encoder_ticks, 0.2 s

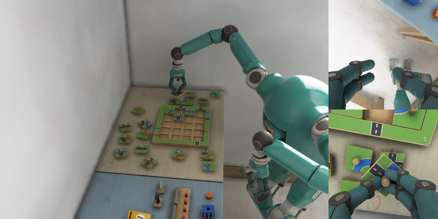R joints 74 124 -77 90 120 -65 -1, 348 -643 78, 0 0 -100, 96 -29 0, 2, tips 0 -10 145, 12 11 147, -12 8 147. L joints 96 86 -50 129 -78 97 -21, 403 242 140, 0 1 -100, 0 -100 -1, 27, tips 0 23 145, 12 -21 146, -12 -21 146. Torso joints 353. Base. Camera 1078 1054 1199, -29 -77 -56, -93 37 -2
2895,3457,1175,3069,3412,1306,2034,2,0,-10,145,12,11,147,-12,8,147,3143,3022,1482,3521,1159,3149,1810,27,0,23,145,12,-21,146,-12,-21,146,353,0,0,2048

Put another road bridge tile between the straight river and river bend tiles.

2688,3488,1368,3166,3447,1361,2380,0,0,-9,145,12,9,146,-12,6,147,3142,3023,1482,3521,1159,3148,1810,27,0,23,145,12,-22,146,-12,-22,146,353,0,0,2048
